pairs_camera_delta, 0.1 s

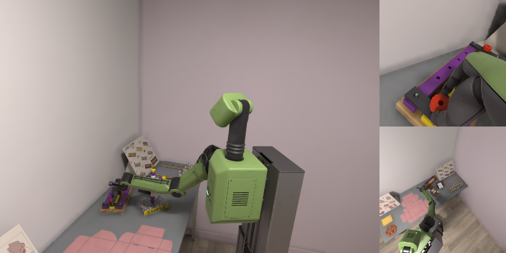R -461 440 1385, -34 92 17, -36 -30 88, 12, tips 15 28 125, 16 66 125, 6 45 63, -10 43 56. Base. Camera 895, 6 -96 -26

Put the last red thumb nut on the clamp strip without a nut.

position x=+0 y=+6 z=+2 rotation rx=+0.1 ry=-0.5 rz=-0.8 grip=-12 thumb thumb_x=+1 thumb_y=+12 thumb_z=-3 index index_x=+1 index_y=-11 index_z=-3 middle middle_x=+0 middle_y=+0 middle_z=+0 ring ring_x=+0 ring_y=+0 ring_z=+0 | base forward=+0 left=+0 turn_left=+0.0
